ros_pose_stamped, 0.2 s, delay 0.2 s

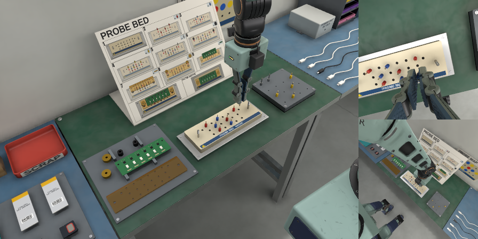R 467 -47 106, 0 -1 -100, 6 -100 1, 6. Base. Camera -8 411 690, 61 -32 -72, -51 -86 -5
pose: {position: {x: 0.4674, y: -0.0471, z: 0.1056}, orientation: {x: 1.000, y: 0.029, z: -0.001, w: 0.004}}
gripper: {position: 0.0063}
base: {forward: 0.0000, left: 0.0000, turn_left: 0.000}

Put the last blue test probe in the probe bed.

pose: {position: {x: 0.4666, y: -0.0237, z: 0.0763}, orientation: {x: 1.000, y: 0.029, z: -0.001, w: 0.001}}
gripper: {position: 0.0000}
base: {forward: -0.0001, left: 0.0000, turn_left: 0.000}
